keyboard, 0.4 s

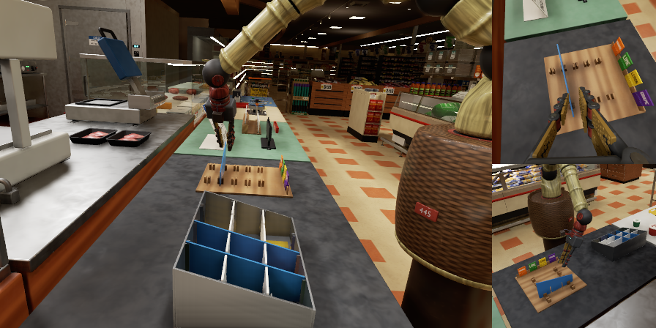R -57 270 1108, 11 87 49, 98 -1 -20, 22. Camera 425, 2 30 95, 100 -6 0

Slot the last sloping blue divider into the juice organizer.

> a9 f16 w58 i1 q9
